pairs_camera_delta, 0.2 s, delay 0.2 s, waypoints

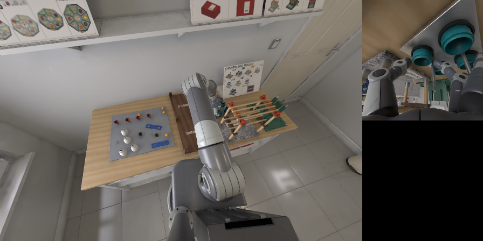R 341 -83 1088, 45 61 65, 34 -79 51, 53, tips 0 -39 176, 30 122 159, 0 37 178, -30 112 167. Base. Head -5 57. Camera 922, 0 -54 -84

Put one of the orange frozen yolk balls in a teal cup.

position x=+0 y=-35 z=-55 rotation rx=-0.4 ry=-0.2 rz=-0.8 grip=+11 thumb thumb_x=+0 thumb_y=-6 thumb_z=+0 index index_x=+0 index_y=+2 index_z=-1 middle middle_x=+0 middle_y=+5 middle_z=+0 ring ring_x=+0 ring_y=+11 ring_z=-8 | base forward=+0 left=+0 turn_left=-0.1 | head pan=+0.9 tilt=-0.5
